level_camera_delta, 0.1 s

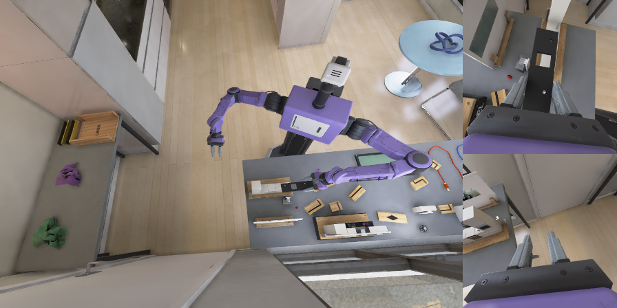R -195 1088 454, -6 75 -66, -100 1 10, 33. L 333 1167 269, -58 81 -5, -8 0 100, 53. Base. Camera 1347, -9 92 38, 100 9 0

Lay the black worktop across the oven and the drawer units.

R499500500 L495501502500500500490
